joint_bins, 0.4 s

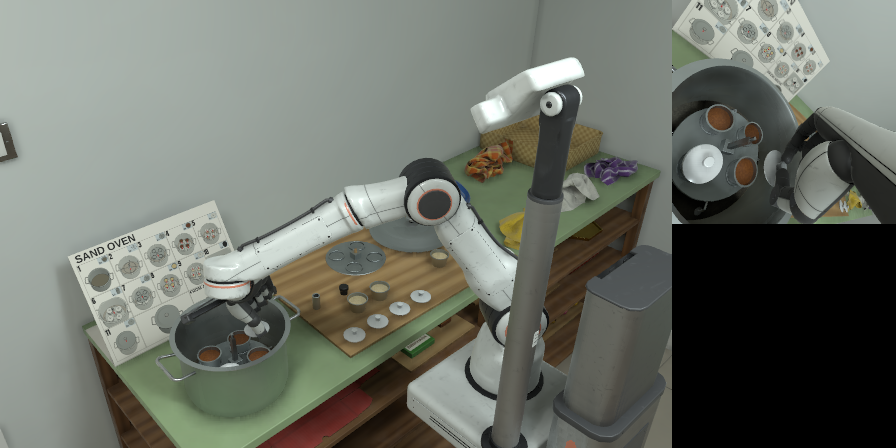R joints -56 27 91 -69 92 57, 484 363 170, -13 -34 -93, 93 -36 0, 1, tips 25 50 155, 26 81 156, 9 64 90, -14 61 79, -32 59 72. Torso joints 470. Base. Camera -505 925 1110, 67 -54 -51, -64 -77 -2

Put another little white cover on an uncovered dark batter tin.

128 132 128 129 124 131 0 128 128 128 128 128 128 128 128 128 128 128 128 128 128 128 128 128 128 128
